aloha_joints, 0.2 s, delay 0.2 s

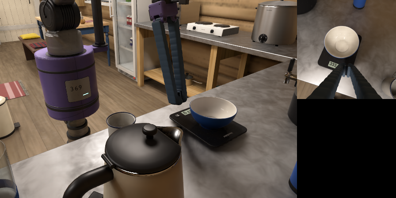R joints -15 24 120 -4 20 8, 685 161 94, 26 4 -96, 18 -98 0, 0. Torso joints 196. Camera 1178 -330 436, -72 53 -45, 59 80 0
[-0.255, 0.426, 2.091, -0.069, 0.358, 0.139, 0.00, 0.196]

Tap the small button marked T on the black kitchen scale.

[-0.258, 0.335, 2.079, -0.055, 0.466, 0.127, 0.00, 0.196]
